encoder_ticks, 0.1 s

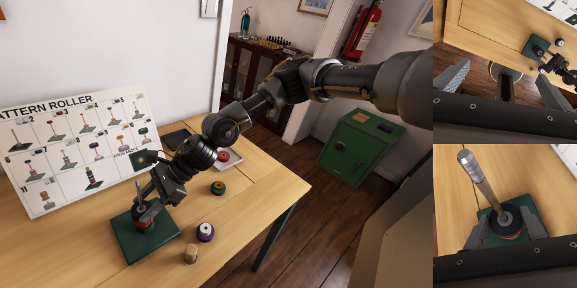R joints 69 35 -110 99 -13 -8 -112, 519 -66 98, 25 70 -67, 94 -34 0, 51. L joints 136 8 -128 76 -74 51 150, 571 158 513, 0 0 -100, 0 -100 0, 110. Torso joints 844. Camera 205 89 582, 45 -64 -62, -76 -64 11
2832,2451,802,3178,1904,1956,775,51,3594,2135,589,2915,1208,2628,3755,110,844

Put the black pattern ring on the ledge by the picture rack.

2843,2456,805,3194,1894,1951,785,41,3594,2136,589,2916,1208,2627,3756,110,844
